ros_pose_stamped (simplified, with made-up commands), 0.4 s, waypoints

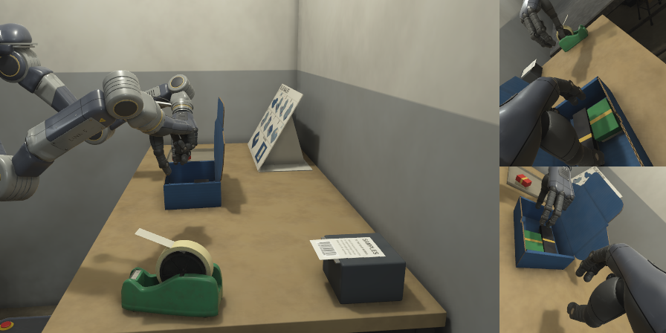R 583 -248 166, 14 22 -97, 51 82 26, 40, tips 15 19 125, 24 74 125, 6 74 126, -10 40 66, -21 39 59. L 574 8 110, 1 -17 -99, -5 98 -17, 81, tips 15 1 124, 24 -95 125, 6 -95 125, -10 -40 62, -22 -39 57. Base. Camera 671 -1208 422, 8 96 -27, 100 -9 -1
right_pose: {position: {x: 0.5832, y: -0.2477, z: 0.1662}, orientation: {x: 0.271, y: 0.954, z: 0.126, w: 0.035}}
right_gripper: {position: 0.0398}
right_thumb: {thumb_x: 0.0149, thumb_y: 0.0193, thumb_z: 0.1245}
right_index: {index_x: 0.0237, index_y: 0.0739, index_z: 0.1255}
right_middle: {middle_x: 0.0064, middle_y: 0.0741, middle_z: 0.1257}
right_ring: {ring_x: -0.0097, ring_y: 0.0400, ring_z: 0.0660}
right_little: {little_x: -0.0211, little_y: 0.0388, little_z: 0.0594}
left_pose: {position: {x: 0.5743, y: 0.0076, z: 0.1097}, orientation: {x: -0.027, y: 0.996, z: -0.086, w: 0.004}}
left_gripper: {position: 0.0814}
left_thumb: {thumb_x: 0.0151, thumb_y: 0.0010, thumb_z: 0.1245}
left_index: {index_x: 0.0240, index_y: -0.0954, index_z: 0.1252}
left_middle: {middle_x: 0.0061, middle_y: -0.0954, middle_z: 0.1253}
left_ring: {ring_x: -0.0099, ring_y: -0.0404, ring_z: 0.0624}
left_little: {little_x: -0.0216, little_y: -0.0390, little_z: 0.0567}
base: {forward: 0.0000, left: 0.0000, turn_left: 0.000}

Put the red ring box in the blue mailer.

right_pose: {position: {x: 0.5831, y: -0.2469, z: 0.1665}, orientation: {x: 0.271, y: 0.954, z: 0.125, w: 0.036}}
right_thumb: {thumb_x: 0.0152, thumb_y: 0.0197, thumb_z: 0.1248}
right_index: {index_x: 0.0241, index_y: 0.0737, index_z: 0.1254}
right_middle: {middle_x: 0.0065, middle_y: 0.0740, middle_z: 0.1257}
right_ring: {ring_x: -0.0097, ring_y: 0.0401, ring_z: 0.0662}
right_little: {little_x: -0.0209, little_y: 0.0389, little_z: 0.0585}
left_pose: {position: {x: 0.5660, y: 0.1580, z: 0.1226}, orientation: {x: -0.133, y: 0.989, z: -0.072, w: 0.001}}
left_gripper: {position: 0.0826}
left_thumb: {thumb_x: 0.0152, thumb_y: 0.0021, thumb_z: 0.1245}
left_index: {index_x: 0.0240, index_y: -0.0956, index_z: 0.1252}
left_middle: {middle_x: 0.0060, middle_y: -0.0956, middle_z: 0.1253}
left_ring: {ring_x: -0.0099, ring_y: -0.0400, ring_z: 0.0658}
left_little: {little_x: -0.0209, little_y: -0.0394, little_z: 0.0595}
base: {forward: -0.0001, left: -0.0001, turn_left: 0.000}
